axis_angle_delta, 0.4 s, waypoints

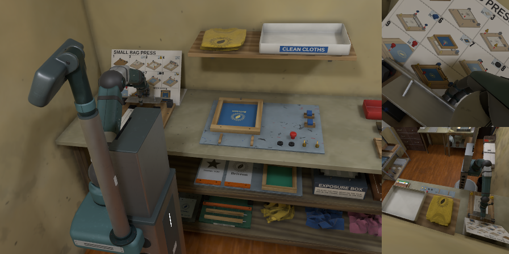R 185 -702 68, 12 -4 -99, -1 -100 4, 54, tips 15 13 124, 21 82 126, 4 82 126. Base. Camera -511 818 1004, 23 -79 -57, -97 -23 -7

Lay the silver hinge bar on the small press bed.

position: -0.1 0.0 -0.7; rotation: 0.67 0.64 0.37 1.2; gripper: 3.9; thumb: 0.1 1.5 -0.2; index: 0.0 -0.8 -0.1; middle: 0.0 -0.6 -0.1
base: 0.0 0.0 0.0
